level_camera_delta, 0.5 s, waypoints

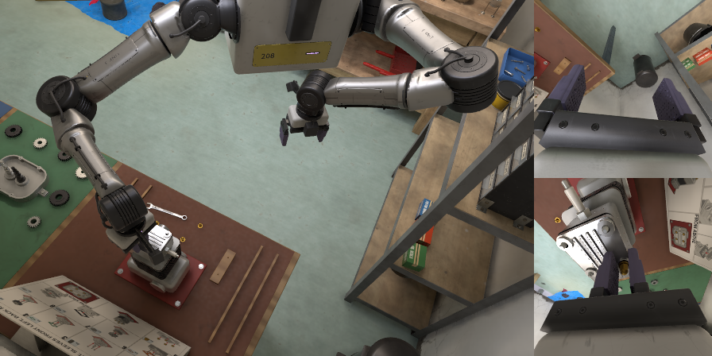R -207 919 386, 0 100 0, -60 0 -80, 17. L 194 845 685, 0 100 0, 98 0 22, 94. Base. Camera 1164, 10 84 54, 99 -12 0

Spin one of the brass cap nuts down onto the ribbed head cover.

R500498504500427500500 L500500500 B500500500
